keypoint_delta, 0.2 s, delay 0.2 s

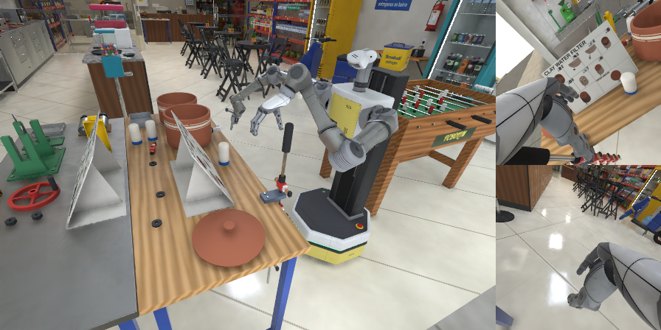R -100 830 1839, -25 97 0, 5 2 100, 27, tips 14 21 134, 16 81 135, 7 47 80, -11 43 71. L 94 425 934, 0 100 0, 92 0 38, 104, tips 9 10 133, 25 -112 135, 6 -113 135, -11 -113 131. Base. Camera 1481, 2 54 84, 100 -4 0

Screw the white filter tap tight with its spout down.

R512456470480486475485499465t500501500i500499500m499500500r500500501 L500501500 B500500500
